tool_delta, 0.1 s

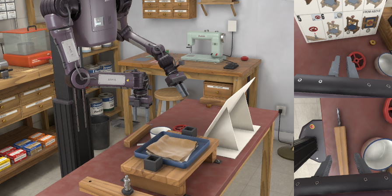R -54 664 1761, 0 100 -1, 90 0 -45, 57. L 177 577 1867, 45 76 -46, -71 0 -70, 16. Base. Camera 1476, -1 30 95, 100 4 0

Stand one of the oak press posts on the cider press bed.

R497501521500500500500 L500500500 B500500500
